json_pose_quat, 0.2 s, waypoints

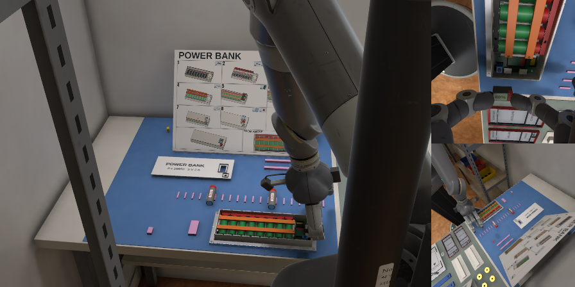R 425 -40 60, -8 -20 -98, 93 -37 0, 22, tips 0 -25 157, 30 111 168, 0 21 160, -30 110 168. Base. Camera -319 340 860, 80 -17 -57, -24 -97 -5
{"arm": {"position": [0.425, -0.040, 0.060], "rotation": [0.060, 0.822, 0.560, -0.088], "gripper": 0.022, "thumb": [0.000, -0.025, 0.157], "index": [0.030, 0.111, 0.168], "middle": [0.000, 0.021, 0.160], "ring": [-0.030, 0.110, 0.168]}, "base": [0.000, 0.000, 0.000]}

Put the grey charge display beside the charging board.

{"arm": {"position": [0.453, -0.018, 0.052], "rotation": [0.055, 0.824, 0.557, -0.091], "gripper": 0.018, "thumb": [0.000, -0.023, 0.157], "index": [0.030, 0.110, 0.168], "middle": [0.000, 0.018, 0.159]}}
